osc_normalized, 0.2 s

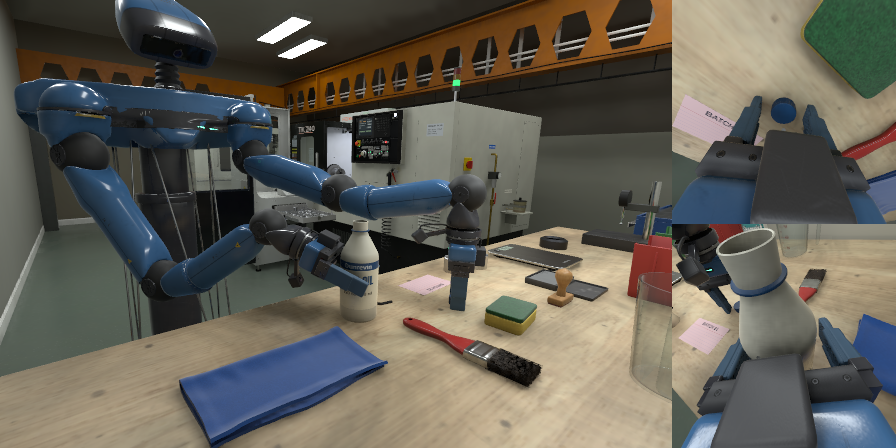R 660 190 80, 76 53 -37, 57 -82 0, 94. L 730 390 14, 0 0 -100, 57 -82 0, 60. Camera 1112 -228 303, -78 59 -19, 60 80 1

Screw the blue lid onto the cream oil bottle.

[0.001, 0.004, -0.003, 0.000, 0.000, -0.007, -0.14, -0.002, 0.000, -0.001, 0.000, 0.000, 0.000, 0.56]
